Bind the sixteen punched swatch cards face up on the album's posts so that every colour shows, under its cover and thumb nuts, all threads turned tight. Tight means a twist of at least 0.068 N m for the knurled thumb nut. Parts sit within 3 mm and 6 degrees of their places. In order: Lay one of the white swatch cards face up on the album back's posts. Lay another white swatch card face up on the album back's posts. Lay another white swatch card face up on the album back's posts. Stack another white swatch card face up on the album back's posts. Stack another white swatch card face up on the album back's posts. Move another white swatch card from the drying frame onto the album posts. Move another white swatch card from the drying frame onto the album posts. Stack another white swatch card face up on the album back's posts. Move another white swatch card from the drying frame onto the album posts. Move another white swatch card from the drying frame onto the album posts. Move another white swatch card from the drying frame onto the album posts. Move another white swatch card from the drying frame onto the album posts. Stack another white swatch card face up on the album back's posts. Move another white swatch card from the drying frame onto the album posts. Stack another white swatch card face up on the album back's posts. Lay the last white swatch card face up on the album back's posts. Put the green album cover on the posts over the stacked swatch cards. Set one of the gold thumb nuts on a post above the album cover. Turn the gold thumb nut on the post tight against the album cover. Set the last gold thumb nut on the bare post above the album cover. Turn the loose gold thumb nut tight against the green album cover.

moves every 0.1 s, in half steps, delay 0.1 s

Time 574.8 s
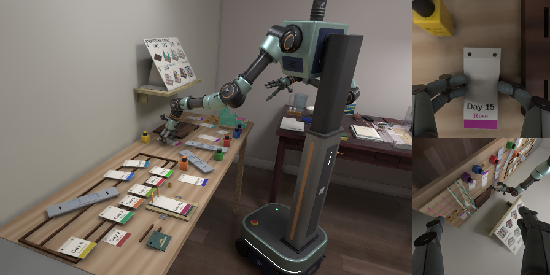C522 R601584665416550477475428435126t500425646i512574647m488574647e709572627 L452643597468594513547504588048t500534632i512471630m488468631e536564549

L504480499510502520500
L502476499511502518500
L502458501508500512500
L502438499504500505500
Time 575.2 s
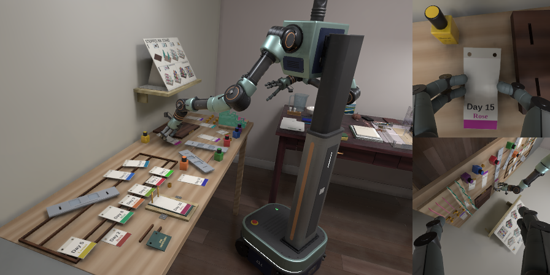C522 R602584665416550477475428435126t500425646i512574647m488574647e709572627 L452638597457588519547504588047t500534632i512471630m488468631e539564540

L502430499
L502436499
L502458499
hold
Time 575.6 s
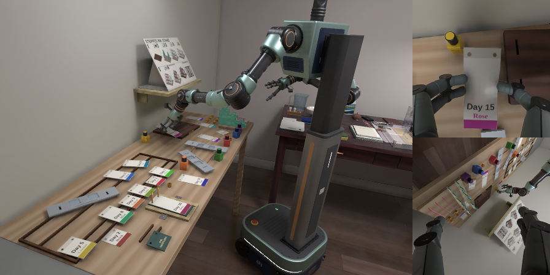C522 R602584665416550477475428435126t500425646i512574647m488574647e709572627 L452626597456588519548504588047t500534632i512471630m488468631e536559534

L502496499
hold
B500501501
B497505509
B492512523
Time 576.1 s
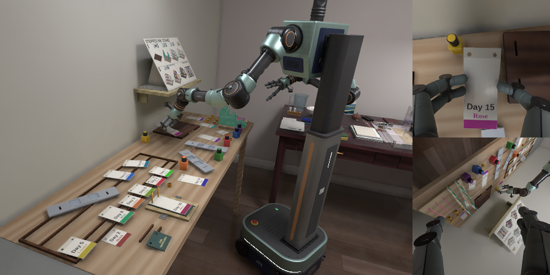C522 R601584664416550477475428435126t500425646i512574647m488574647e708572626 L452626596456588519547504588047t500534632i512471630m488468631e536559532

B485520540
B480526553
B476531564
B474534570
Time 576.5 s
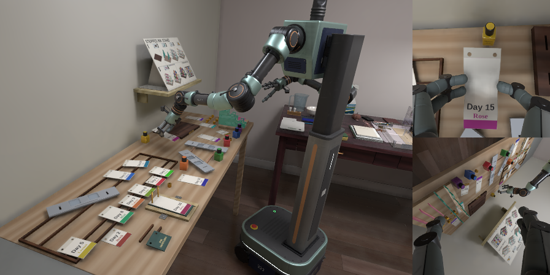C522 R590584649420549467484428432126t500425646i512574647m488574647e700572624 L450626563454588513536505593047t500534632i512471630m488468631e543558506

B473536573
B474534569
B477530562
B481524552
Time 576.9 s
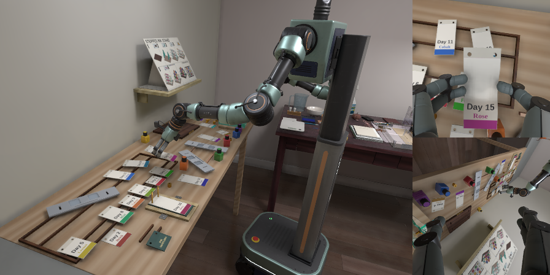C522 R574584616429550450499428430126t500425646i512574647m488574647e688572617 L457626501453588503515504599047t500534632i512471630m488468631e558558471

B487517536
B493509519
hold
hold
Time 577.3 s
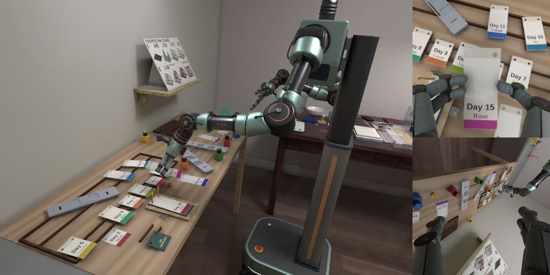C522 R571583605433550445504429430126t500425646i512574647m488574647e685572616 L463626482452588500508504600047t500534632i512471630m488468631e565559459

hold
hold
hold
hold
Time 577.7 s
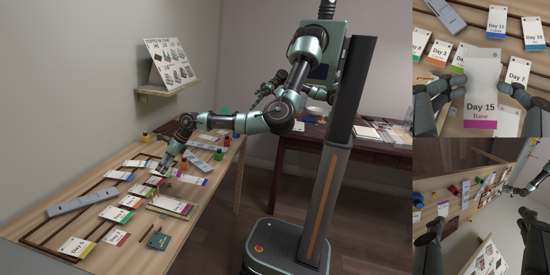C522 R571584606433550445504428430126t500425646i512574647m488574647e684572615 L462626484452588500508504600047t500534632i512471630m488468631e564559460

hold
hold
hold
hold
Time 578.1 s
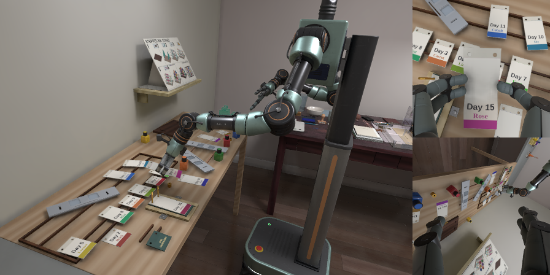C522 R571584606433550445504428430126t500425646i512574647m488574647e684572615 L462626483452588500508504600047t500534632i512471630m488468631e564559460

L511496477499508494500
L521494450496516485500
L529492425497520481500
L534492416497520481500
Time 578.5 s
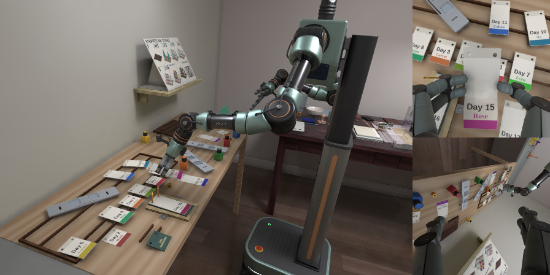C522 R571584606433550445504428430126t500425646i512574647m488574647e684572615 L465625477458591502515505599047t500534632i512471630m488468631e564552454

L535490412496520483500
L537492412498522484500
L534500420499522482500
L528510431498520484500
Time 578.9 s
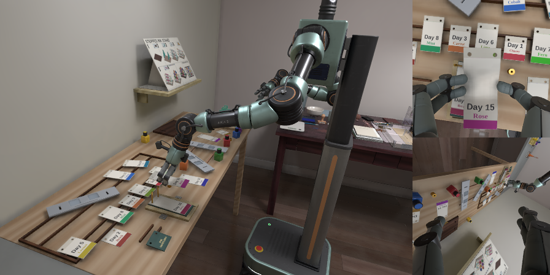C522 R571584606433550445504428430126t500425646i512574647m488574647e684572615 L472625459470595506531504595047t500534632i512471630m488468631e563540445

L518522456500514488500
L512526475
L507518493500502498500
hold
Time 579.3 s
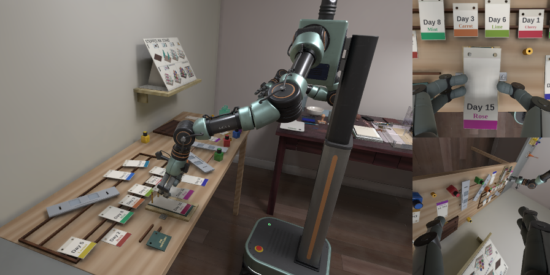C522 R571584606433550445504428430126t500425646i512574647m488574647e684572615 L475629450478597508539501592047t500534632i512471630m488468631e562543447

hold
hold
hold
hold
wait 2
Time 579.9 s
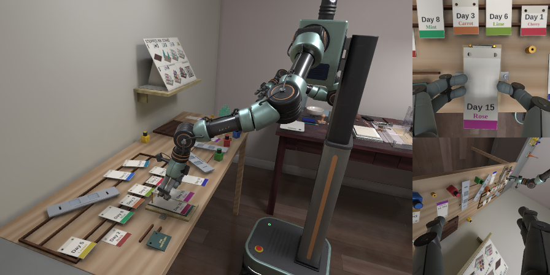C522 R571584606433550445504428430126t500425646i512574647m488574647e684572615 L475630450478597508539501592047t500534632i512471630m488468631e562543447

hold
L502496502
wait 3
L489496507496500497500
L476498511493500495500
L478502511
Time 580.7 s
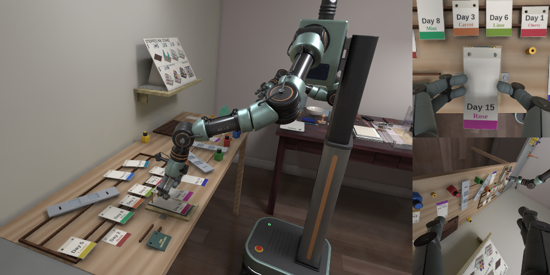C522 R571583606433550445504428430126t500425646i512574647m488574647e684572615 L473630451480598506539503592047t500534632i512471630m488468631e559545450

L493506505496500497500
L502504502
L502500500498500498500
L504498501
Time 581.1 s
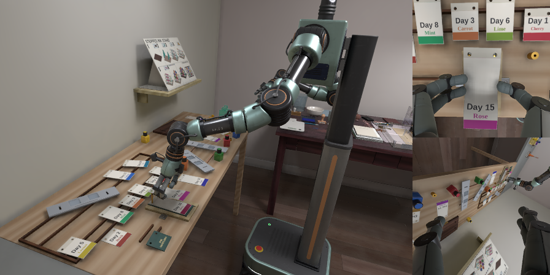C522 R571584606433550445504428430126t500425646i512574647m488574647e684572615 L472631452482598504539504592047t500534632i512471630m488468631e558548453

L504498503498500498500
L504498501
hold
hold
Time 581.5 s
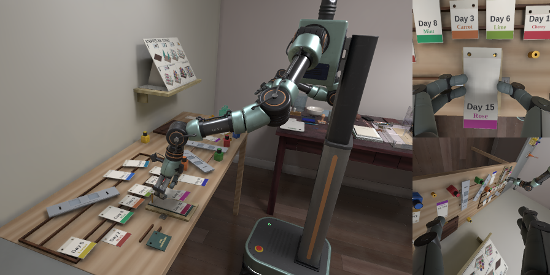C522 R571584606433550445504428430126t500425646i512574647m488574647e684572615 L472631452483598503539504592047t500534632i512471630m488468631e557548454

L502496498
L502498500
L502500502500500498500
hold
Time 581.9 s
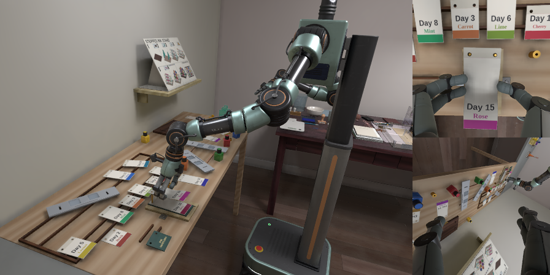C522 R571584606433550445504428430126t500425646i512574647m488574647e684572615 L472631452483599503539503592047t500534632i512471630m488468631e557548454

hold
hold
hold
hold
